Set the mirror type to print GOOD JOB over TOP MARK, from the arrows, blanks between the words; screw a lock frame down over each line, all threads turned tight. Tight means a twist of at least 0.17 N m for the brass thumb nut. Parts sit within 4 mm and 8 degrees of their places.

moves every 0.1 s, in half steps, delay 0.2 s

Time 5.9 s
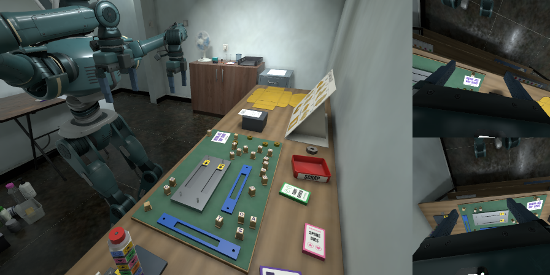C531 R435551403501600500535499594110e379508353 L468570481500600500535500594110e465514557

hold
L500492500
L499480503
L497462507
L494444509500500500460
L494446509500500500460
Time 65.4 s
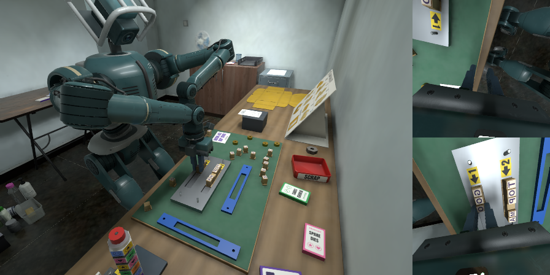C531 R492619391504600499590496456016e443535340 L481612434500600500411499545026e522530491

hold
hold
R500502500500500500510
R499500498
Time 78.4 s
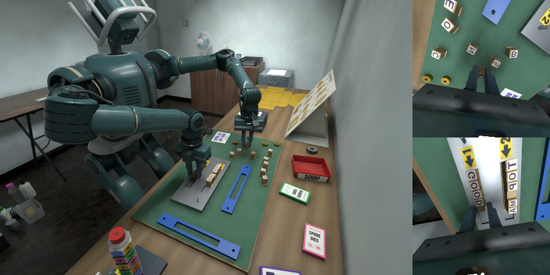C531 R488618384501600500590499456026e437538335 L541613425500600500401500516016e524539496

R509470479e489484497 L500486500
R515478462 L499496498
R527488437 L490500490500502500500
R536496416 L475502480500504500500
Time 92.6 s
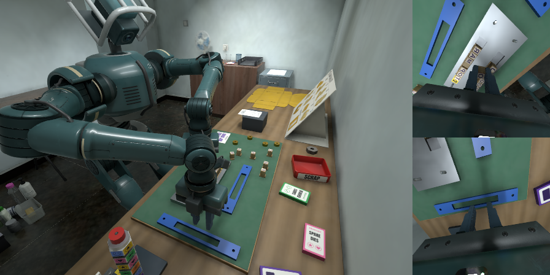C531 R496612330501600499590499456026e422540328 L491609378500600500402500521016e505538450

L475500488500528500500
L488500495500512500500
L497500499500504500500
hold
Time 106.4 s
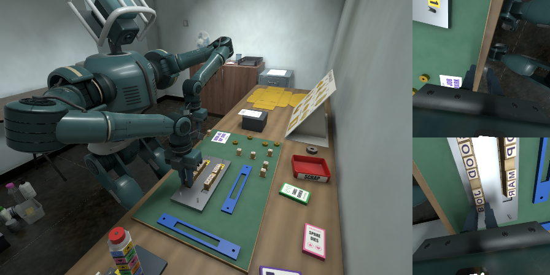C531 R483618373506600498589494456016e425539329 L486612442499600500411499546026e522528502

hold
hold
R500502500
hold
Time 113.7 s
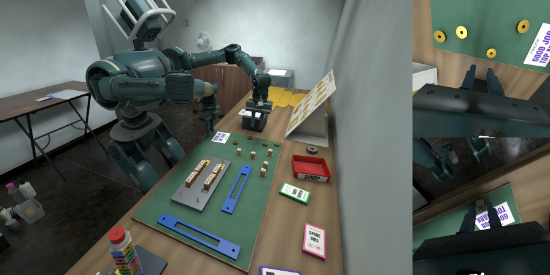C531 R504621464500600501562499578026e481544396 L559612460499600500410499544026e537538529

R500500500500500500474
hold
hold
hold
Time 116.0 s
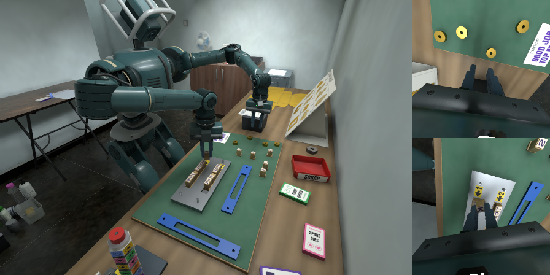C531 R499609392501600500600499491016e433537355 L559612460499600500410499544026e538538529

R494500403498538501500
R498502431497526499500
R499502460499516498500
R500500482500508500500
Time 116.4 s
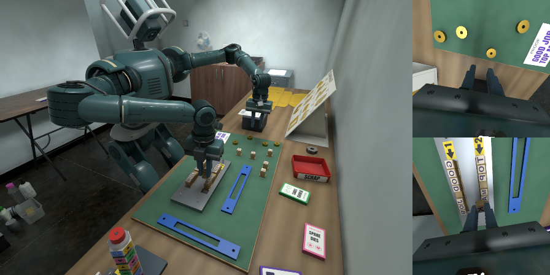C531 R498609369501600500592499460016e425539352 L559612460499600500410499544026e538538529

hold
hold
hold
hold
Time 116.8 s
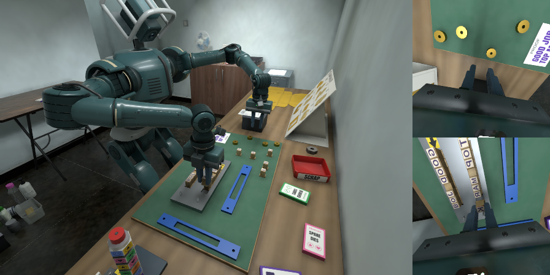C531 R498609365501600500590499455016e424540352 L559612460499600500410499544026e538538529

R498506501498500496500
R498512501497500495500
R498520501496500493500
R499528503496500493500
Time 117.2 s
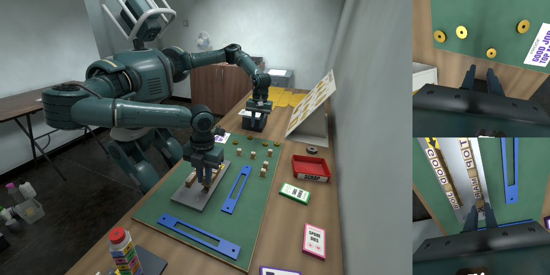C531 R497610365503600499590497456016e423540352 L559612460499600500410499544026e538538529

R501528502497500495500
R501522502498500496500
R501518502
R500512500
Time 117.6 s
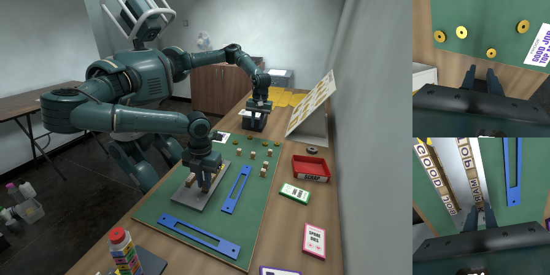C531 R497616366507600497589492456016e422542352 L559612460499600500410499544026e538538529

R498506501
R496504502
R495504503e500496500
R495504503e503496501
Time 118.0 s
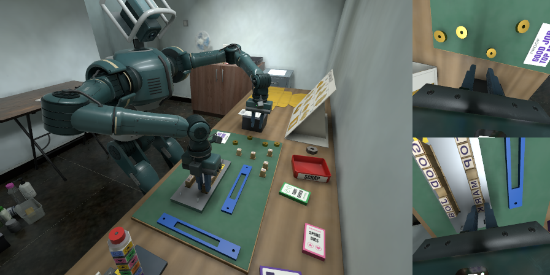C531 R497618366508600496589491456016e422543352 L559612460499600500410499544026e538538529

R499504503502500504500e508496503
R501504502504500507500
R501504502505500509500
R502504499505500509500
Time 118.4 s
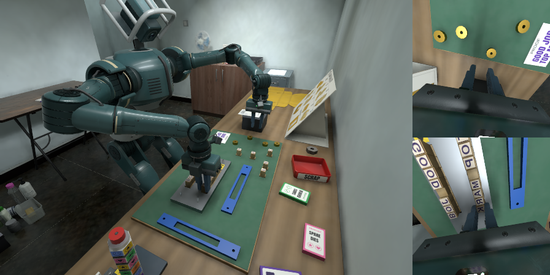C531 R497619366505600498589494456016e424542352 L559612460499600500410499544026e537539529

R502504499
hold
hold
R500500500500500500510
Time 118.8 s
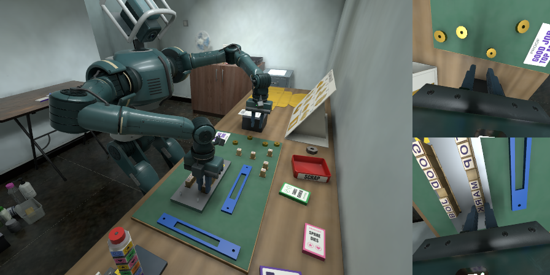C531 R497619366501600500590499456016e426542352 L559612460499600500410499544026e537539529

hold
R502494499
R502488499
R500478500
R495470503
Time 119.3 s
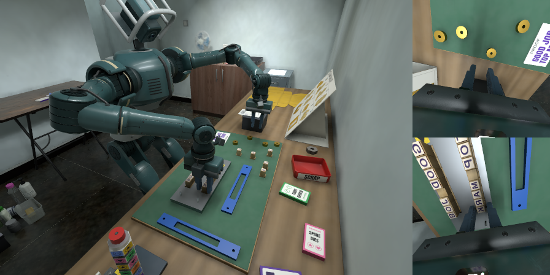C531 R497618366501600500590499456026e426542352 L559612460499600500410499544026e537539529

R484472508
R471478513
R455488522
R446494526
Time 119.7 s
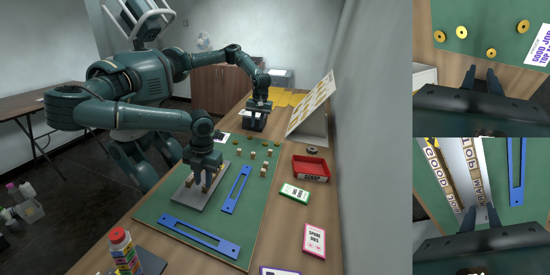C531 R495613368501600500590499456026e422540352 L559612460499600500410499544026e537539529

R453498522
R467500515
R484502508
hold
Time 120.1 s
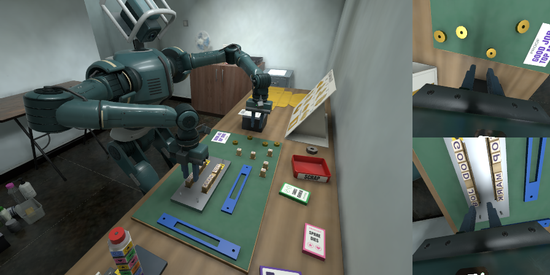C531 R485611373501600500590499456026e413541351 L559612460499600500410499544026e537539529

R500500500
hold
hold
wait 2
R500506500
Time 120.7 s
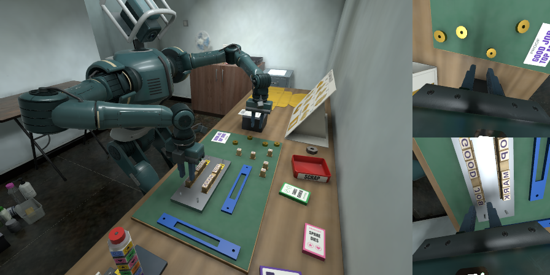C531 R483611373501600500590499456026e412541351 L559612460499600500410499544026e537539529

R500512500
R500518500
R500522500
R498524501
R500524500e504498500
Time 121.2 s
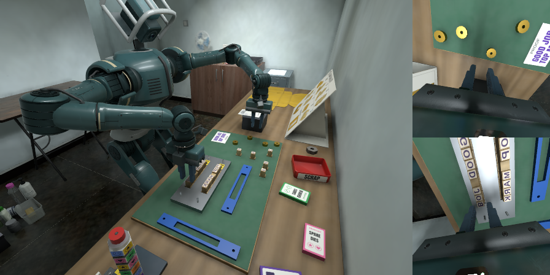C531 R483614373501600500590499456026e413542351 L559612460499600500410499544026e537539529

R500516500e507498501
R500508500
R500504500
hold
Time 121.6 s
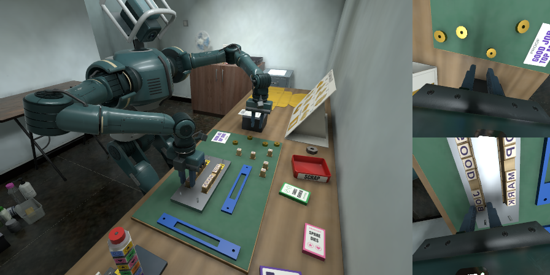C531 R483618373501600500590499456026e414542351 L559612460499600500410499544026e538538529

R500500500500500500474
hold
hold
hold
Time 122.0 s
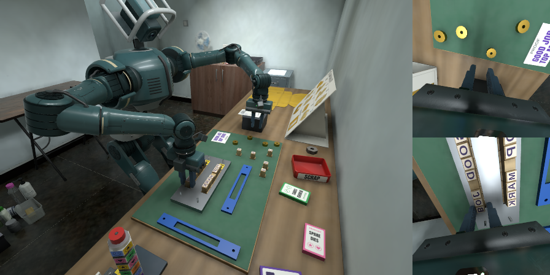C531 R483619373501600500590499456019e414543351 L559612460499600500410499544026e538538529

hold
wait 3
R500494500
R500488500
R500480500
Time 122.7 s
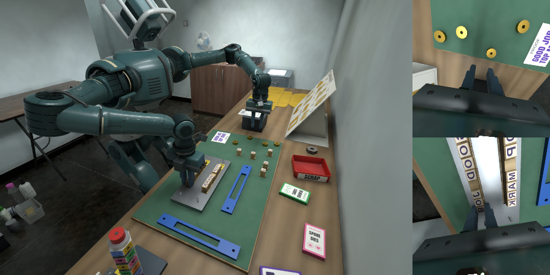C531 R483619373501600500590499456016e414543351 L559612460499600500410499544026e538538529

R500472500
R499468498
R500466500
R500478500
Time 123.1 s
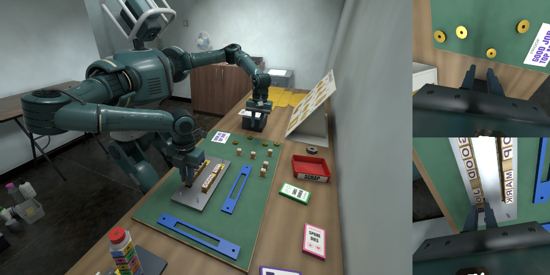C531 R483614373501600500590499456016e413541351 L559612460499600500410499544026e538538529

R500492500500502500500
R495496503500516500500
R489494506500532500500
R482496509500554500500
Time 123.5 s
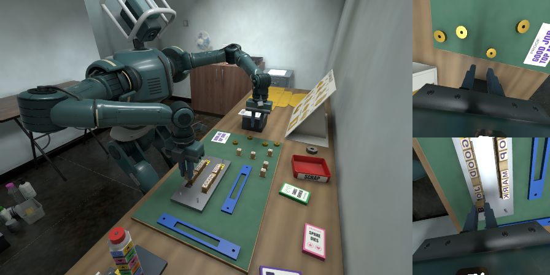C531 R483610373501600500589499453016e412541351 L559612460499600500410499544026e538538529

R476498515500574500500e482498500
R473500517500588500500e480496501
R471500518500594500500
R469500519501596502500
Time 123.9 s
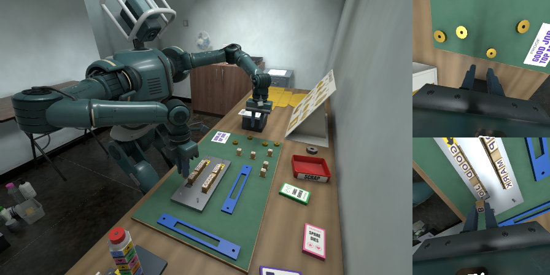C531 R479609376501600500558499419016e408540351 L559612460499600500410499544026e538539529

R470500520501596502500
R474500518500586500500
R476500515500574500500
R482500509500552500500
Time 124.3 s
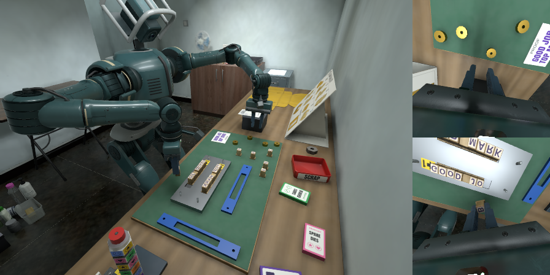C531 R472609380501600500490500400016e403542351 L559612460499600500410499544026e537539529

R489500506500532500500
R495500503501516502500e497496499
hold
R502502499500500500500
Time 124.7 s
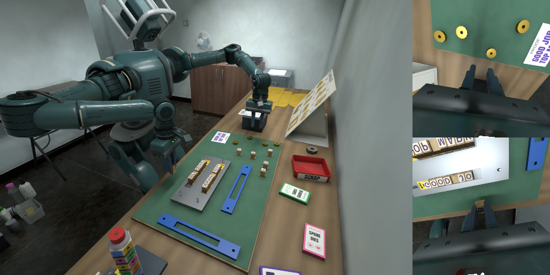C531 R469609382501600500457500410016e401543351 L559612460499600500410499544026e538538529

hold
hold
R500504500
R500512500
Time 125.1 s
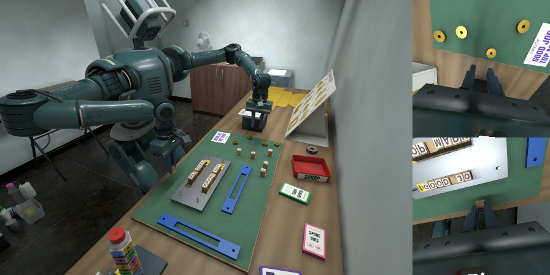C531 R469609382500600500456500410016e401542351 L559612460499600500410499544026e538538529

R500522500
R499530498
R499534498
R500534500
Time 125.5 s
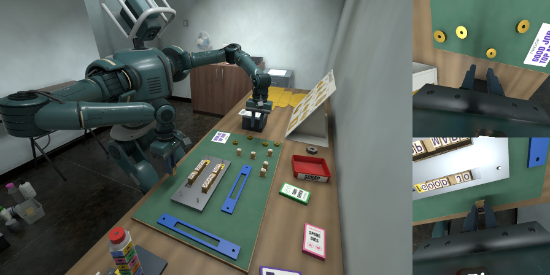C531 R469612382500600500456500410016e402544351 L559612460499600500410499544026e538538529

R501528502
R498522501
R498516501
R500510500
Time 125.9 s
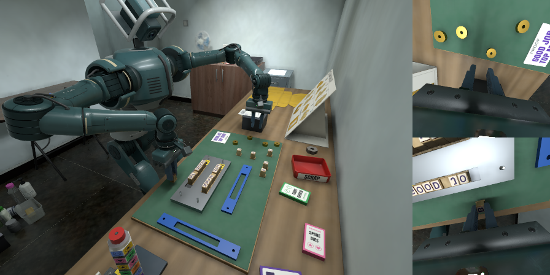C531 R469619382500600500456500410016e403545351 L559612460499600500410499544026e538538529

R502504499
R500502500
R500502500
hold
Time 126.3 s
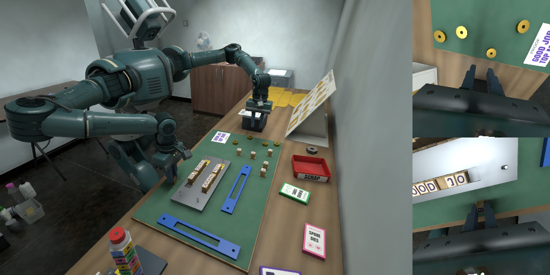C531 R469621382500600500456500410016e403546351 L559612460499600500410499544026e538538529

hold
R500502500500500500510
R500502500500500500508
hold
hold
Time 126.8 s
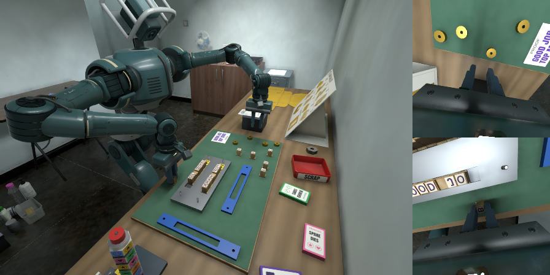C531 R469622382500600500456500410025e403546351 L559612460499600500410499544026e538538529

R502498499
R505498497
R509498495
R509500495
R507500496e510494502
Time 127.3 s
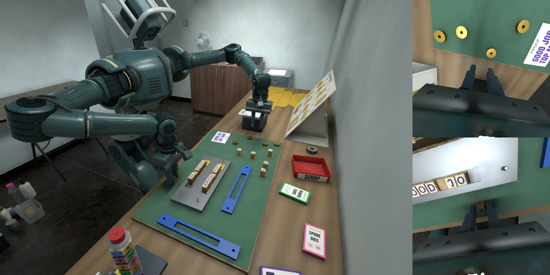C531 R470621381501600500456500410024e404545351 L559612460499600500410499544026e538538529

Re504490500
hold
hold
R500502500500500500476
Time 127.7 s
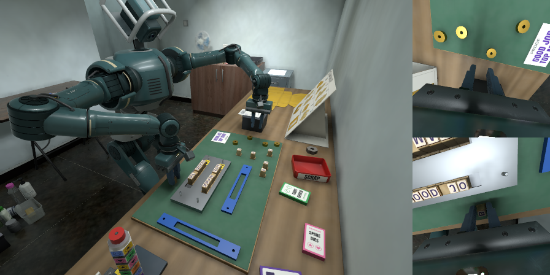C531 R471621381501600500456500410024e405544351 L559612460499600500410499544026e538538529

hold
hold
hold
hold
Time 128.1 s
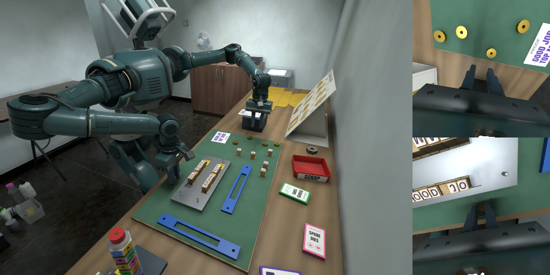C531 R471621381501600500456501410016e405544351 L559612460499600500410499544026e538538529

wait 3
R504488498500512500500
R507474496500526500500
R513456491500548500500
R519446485500570500500
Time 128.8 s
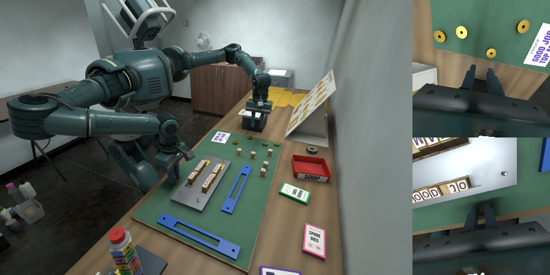C531 R471619381501600500450500413016e405544351 L559612460499600500410499544026e538538529

R526454484500586500500
R527472483500594500500
R529488482500600500500e523488501
R528498481500600500500e523490501
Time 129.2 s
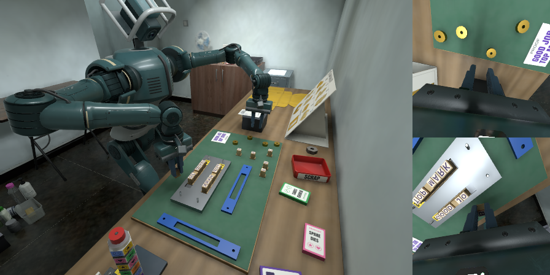C531 R476610377501600500412501453016e407542351 L559612460499600500410499544026e538538529

R526500484500590500500e522490502
R522502486500578500500
R515502490500556500500
R508502494500536500500
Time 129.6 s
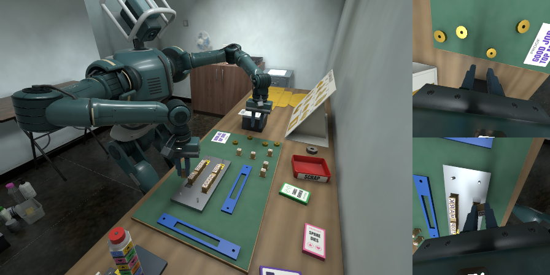C531 R482609374501600500402501522016e411539351 L559612460499600500410499544026e537539529

R504500495500516500500
R502500499500504500500
hold
hold
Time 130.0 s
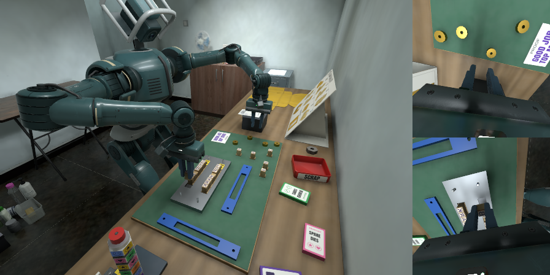C531 R484609372501600500410501544016e412539351 L559612460499600500410499544026e537538529

hold
R500506500499500498500
R500512500497500495500
R498520501496500493500
R499528503496500493500
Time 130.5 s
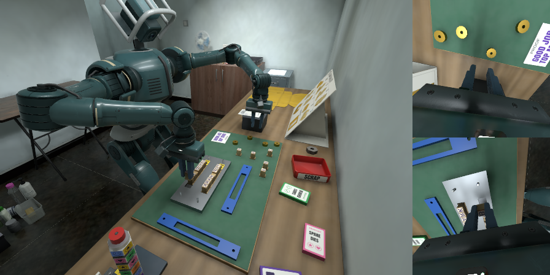C531 R484610372502600500410502544016e412540351 L559612460499600500410499544026e537539529

R499528503497500495500
R499524503498500496500
R501516502
R500512500
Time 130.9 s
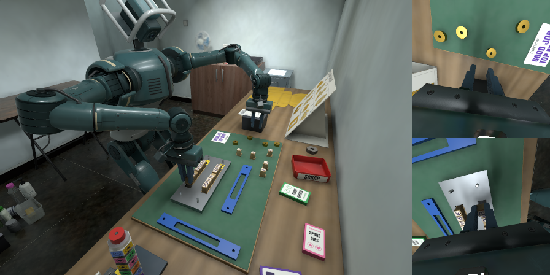C531 R483616373506600497410507544016e411542351 L559612460499600500410499544026e537539529

hold
R498502501
R496504502
R495504503
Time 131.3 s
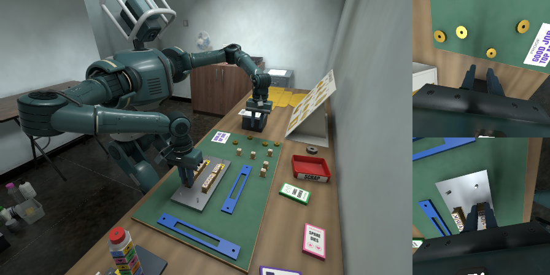C531 R483618373507600497410508544016e411543351 L559612460499600500410499544026e537539529

R498504501502500504500
R501504502504500507500
R501504502505500509500
R502504499505500509500
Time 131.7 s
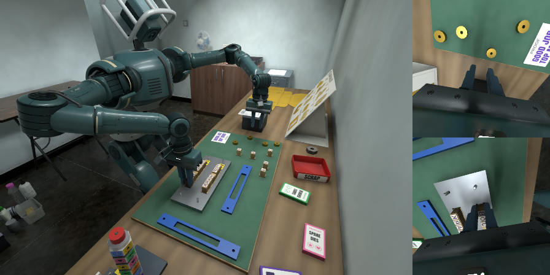C531 R483618373506600498410506544016e412543351 L559612460499600500410499544026e537539529

hold
hold
hold
R500500500500500500510 L503500489500490500508
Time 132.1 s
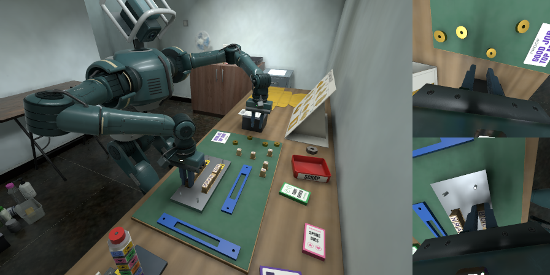C531 R483619373501600500410500544016e414543351 L559612460499600500410499544026e537539529

L508500476500474500500
R500494500 L513502457500450500500
R500488500500500500521 L518502441500430500500e495504430
R501480497500498500500 L521506432502422499500e488506418
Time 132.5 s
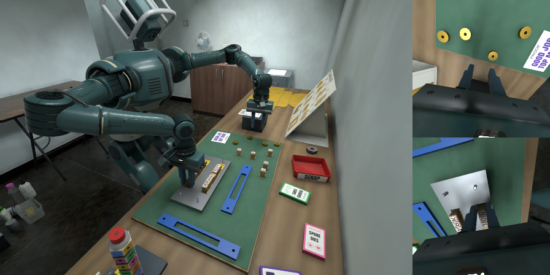C531 R483619373500600500410500544026e414542351 L561612456499600500405499530034e537539523

R502474495500494500500 L521510432501424497500e483510421
R504476482500480500500 L514508450499444498500
R507482467500464500500 L509504470499466498500
R512490446500442500500 L504502486500484500500
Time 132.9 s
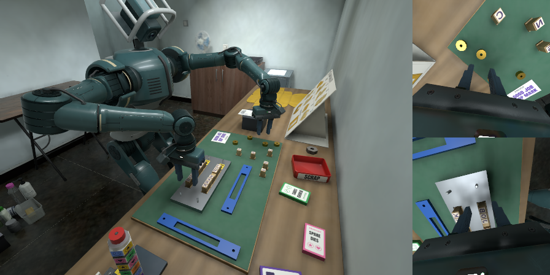C531 R483614372501600500408500540046e413541351 L565614441500600501403500475034e534541507

R515496429500424500500
R516502419500414500500e504500500
R518502414500408500500e512498501
R520502413499404498500e519498501
